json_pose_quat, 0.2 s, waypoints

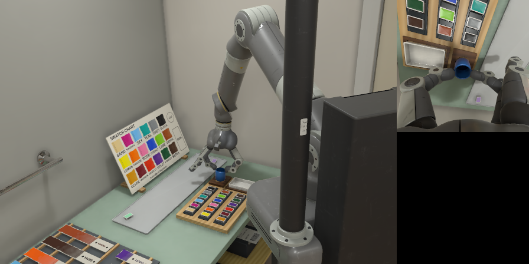R 609 90 70, 0 10 -100, 58 81 8, 32, tips 0 -29 158, 30 107 171, 0 26 160, -30 99 173. Base. Camera -659 500 843, 88 -23 -41, -28 -96 -6
{"arm": {"position": [0.609, 0.090, 0.070], "rotation": [0.017, -0.302, -0.952, -0.047], "gripper": 0.032, "thumb": [0.000, -0.029, 0.158], "index": [0.030, 0.107, 0.171], "middle": [0.000, 0.026, 0.160], "ring": [-0.030, 0.099, 0.173]}, "base": [0.000, 0.000, 0.000]}

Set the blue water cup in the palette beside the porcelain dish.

{"arm": {"position": [0.609, 0.091, 0.066], "rotation": [0.021, -0.302, -0.951, -0.063], "gripper": 0.017, "thumb": [0.000, -0.025, 0.157], "index": [0.030, 0.110, 0.168], "middle": [0.000, 0.022, 0.158], "ring": [-0.030, 0.100, 0.173]}}
